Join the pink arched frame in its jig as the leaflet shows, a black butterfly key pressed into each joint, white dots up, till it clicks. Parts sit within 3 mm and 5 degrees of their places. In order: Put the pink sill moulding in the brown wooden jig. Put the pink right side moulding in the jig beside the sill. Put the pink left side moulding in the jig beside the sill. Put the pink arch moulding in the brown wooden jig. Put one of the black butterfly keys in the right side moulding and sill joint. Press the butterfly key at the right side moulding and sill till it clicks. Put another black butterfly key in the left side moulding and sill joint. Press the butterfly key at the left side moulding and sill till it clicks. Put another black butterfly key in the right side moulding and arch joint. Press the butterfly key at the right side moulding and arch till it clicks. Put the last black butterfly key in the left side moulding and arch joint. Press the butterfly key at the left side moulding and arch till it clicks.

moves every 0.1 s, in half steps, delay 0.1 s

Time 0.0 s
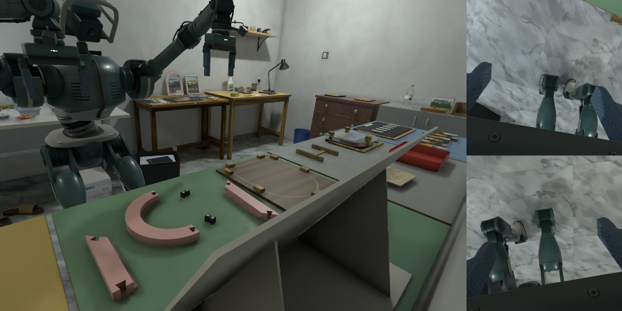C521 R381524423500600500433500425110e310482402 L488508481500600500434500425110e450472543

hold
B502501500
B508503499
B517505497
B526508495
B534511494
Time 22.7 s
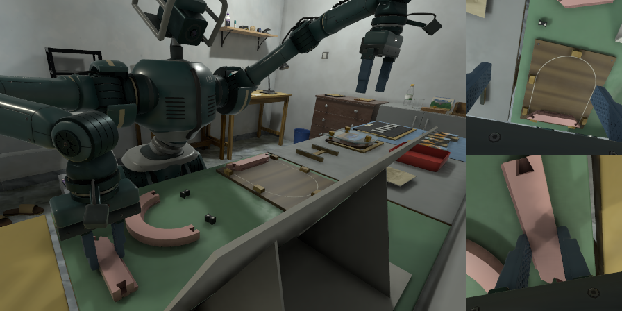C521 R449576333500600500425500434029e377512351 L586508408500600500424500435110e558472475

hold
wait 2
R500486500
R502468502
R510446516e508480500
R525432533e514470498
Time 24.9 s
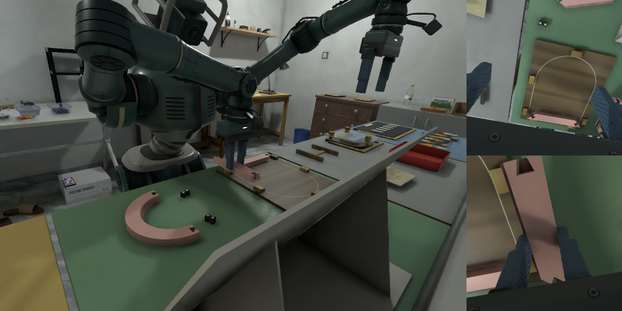C521 R507562410499600500425499434029e454489361 L586508408500600500424500435110e558472475

R543518555
R527522531
R514520514
hold
R502504500
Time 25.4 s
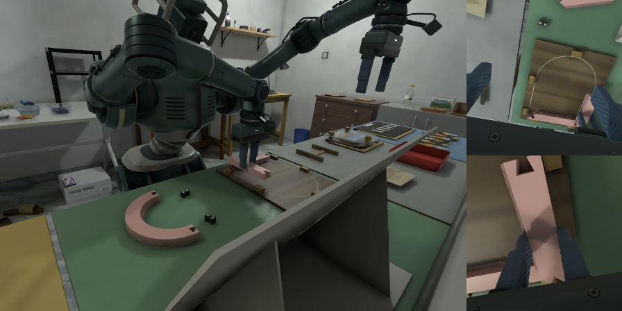C521 R513567419500600500425500434029e463492367 L586508408500600500424500435110e558472475

R500500500
hold
R500500500
R500504498500502500500
R500508496
R500510498
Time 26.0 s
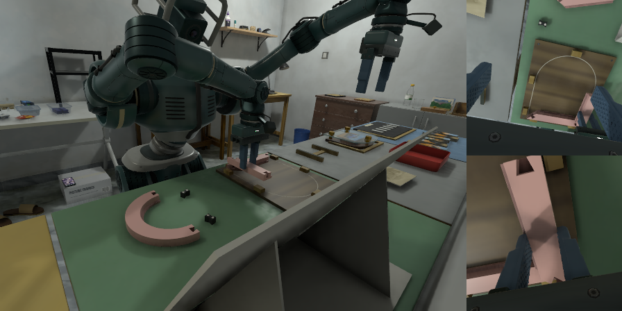C521 R513568418500600500424500435029e463493367 L586508408500600500424500435110e558472475

R500512500
R500512502
R500510502
R498510502
R498510500
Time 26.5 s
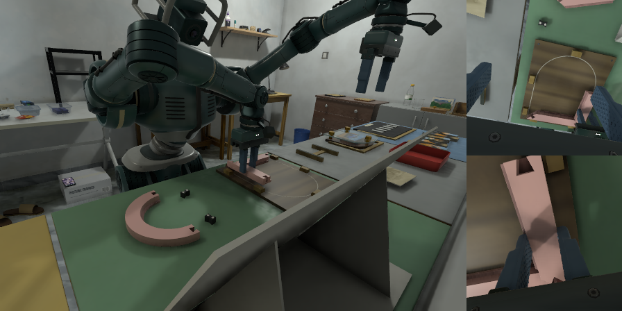C521 R513571419500600500424500435029e463494367 L586508408500600500424500435110e558472475

R500512500
R500512500
R500510500
R498508502
hold
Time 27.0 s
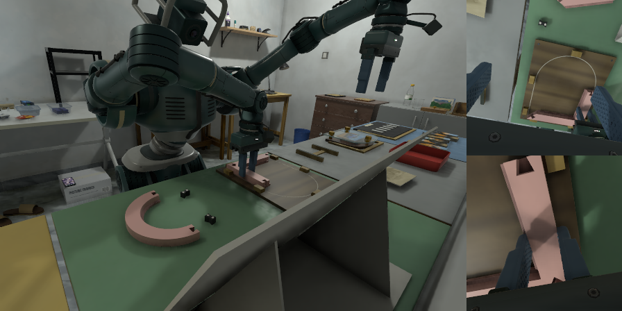C521 R513574419500600500424500435029e464495367 L586508408500600500424500435110e558472475

hold
R500502500500500500512
hold
R500502500
hold
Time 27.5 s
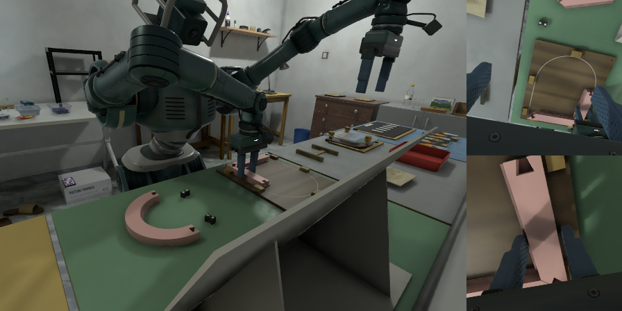C521 R513574419500600500424500435041e464496367 L586509408500600500424500435110e558472475

hold
hold
R500488500 L500510494500502500460
R498472498e492480502 L502524486500504500460
R482456488 L503544474500516500460
R462444477 L503558464500532500460
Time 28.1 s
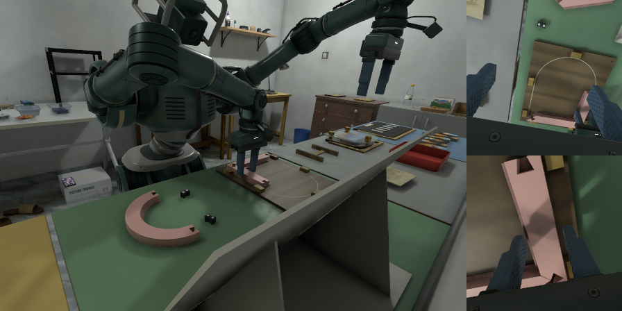C521 R512570418500600500424500435041e461492366 L587512406500600500422500437092e559474473

R439444459 L503568456500544500465
R419450450 L505572454500550500500
R409454446e395476456 L505572454500554500500e505534462
R407454444e387480462 L503572454500554500500e501536460
R407454444e381492466 L503572456498554500500e503540460
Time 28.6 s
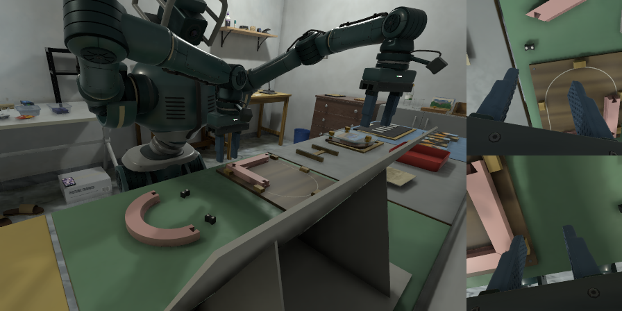C521 R492556406501600500424501435041e435485354 L588531394500600500403500477052e561484463

R407454444e375502473 L505574456498554500500
R407456446e374508483 L505572454500554500500
R407456446e374516493 L505572454500554500500
R411458450e380524500 L505572458498552498500
R417462454e390528508 L505568462498548498500
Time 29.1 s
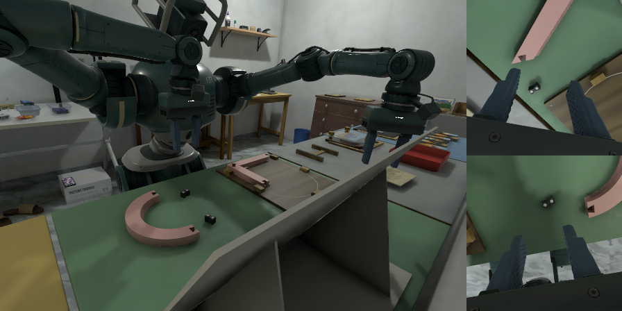C521 R467543391501600500424501435041e400488350 L589552382499600501404499529052e560497450

R431468461 L503560468500534500500
R443474469 L501556474500522500500
R464482481 L502542486
R478488488 L502526494
hold
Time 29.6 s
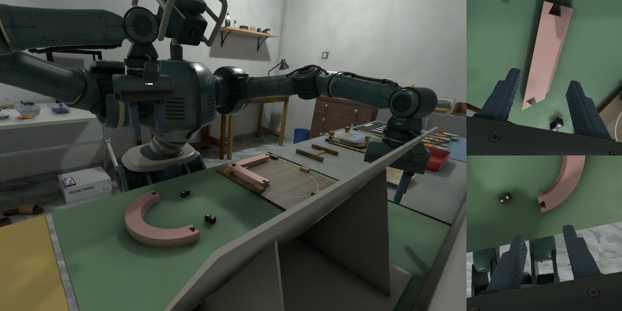C521 R452536383501600500424501435041e383495353 L590566375500600500414500550052e557507443

R498500498 L500502500
L500500500
R500500500
L500502500
L502510502
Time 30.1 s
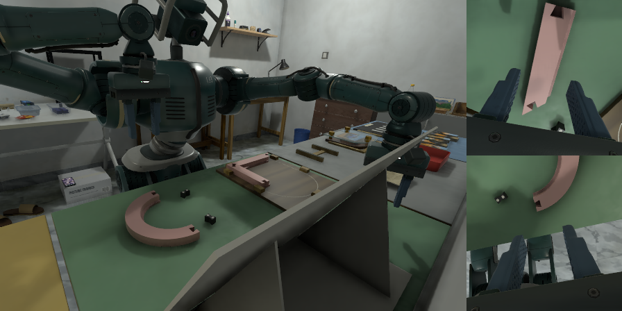C521 R451536383500600500424500435041e383495353 L590567375500600500413500550052e557507443

L504520504500500500490
L504530504
L502534502
L502532502
L502526500
